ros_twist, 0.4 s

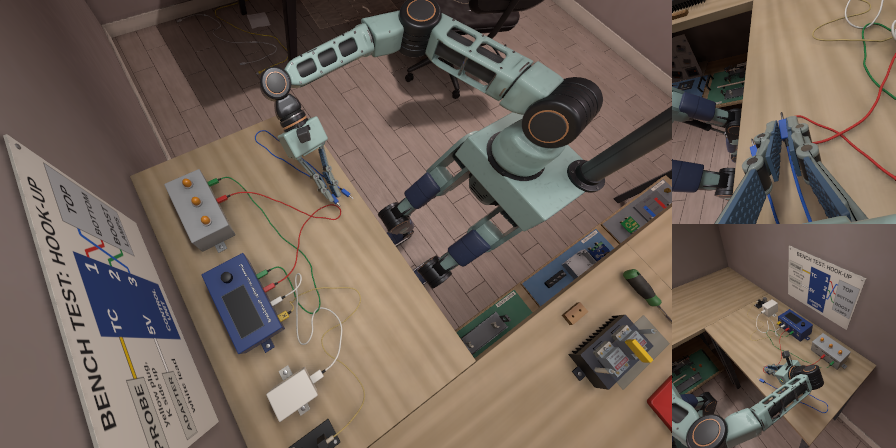R 453 -185 56, -8 77 -63, 100 9 -2, 10. Camera 682 101 744, -26 -28 -93, -84 54 7

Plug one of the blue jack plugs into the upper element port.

twist: {linear: {x: 0.068, y: -0.026, z: 0.026}, angular: {x: 0.00, y: -0.03, z: -0.69}}
gripper: {position: 0.000}
